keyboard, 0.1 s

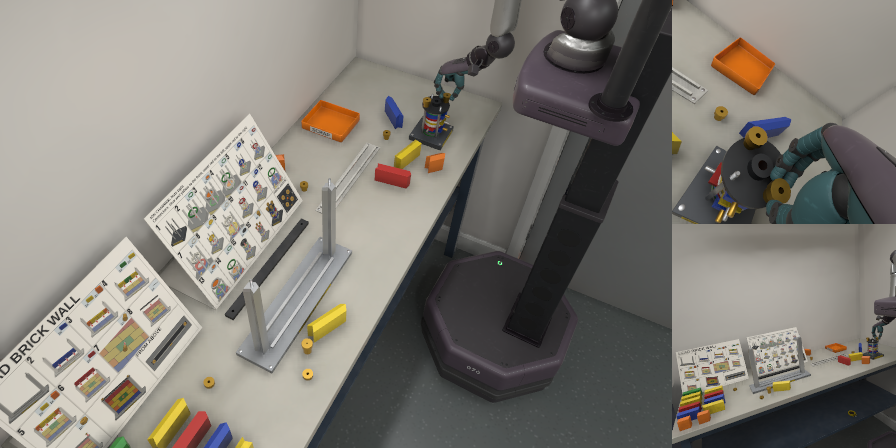R 343 1106 1466, -3 100 -1, -85 -2 53, 16, tips 14 31 124, 24 61 124, 7 62 125, -10 43 56, -22 42 51. Base. Camera 1258, 0 76 65, 100 0 0

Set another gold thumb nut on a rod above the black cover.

> e10 x15
